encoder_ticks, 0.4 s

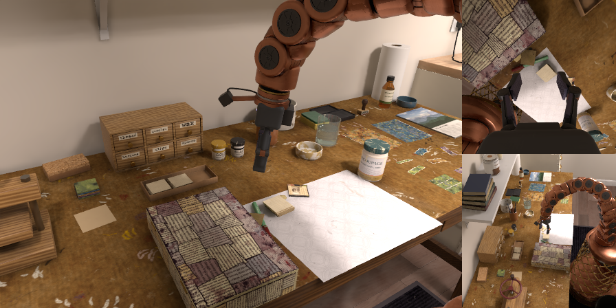R joints 23 5 20 23 -36 23 -31, 429 -304 901, 11 3 -99, 14 -99 -1, 66. Torso joints 456. Camera 323 357 1273, 22 -85 -48, -97 -26 2
2306,2106,2276,2307,1635,2307,1696,66,456

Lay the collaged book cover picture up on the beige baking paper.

2395,2117,2333,2298,1558,2303,1540,66,456
